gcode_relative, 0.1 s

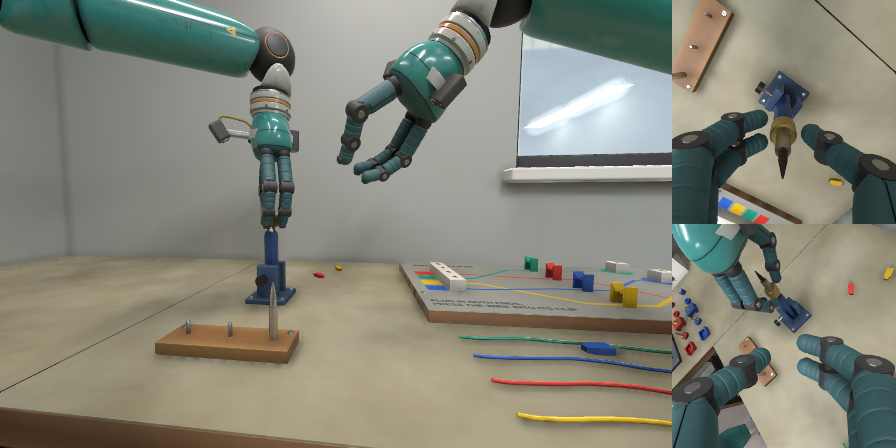R 518 21 183, 16 67 -73, 74 -57 -36, 22, tips 0 -20 146, 12 19 146, -12 19 146. L 558 155 111, -1 1 -100, 84 54 0, 28, tips 0 23 145, 12 -22 147, -12 -21 147. Base. Camera 188 11 123, 99 12 -6, 12 -99 0

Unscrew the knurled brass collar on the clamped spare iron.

T1 G91 G1 X0.0 Y0.0 Z0.0 A0.0 B0.0 C0.0 S22.3
T2 G91 G1 X-0.4 Y-0.5 Z0.3 A0.1 B0.0 C-11.5 S28.5
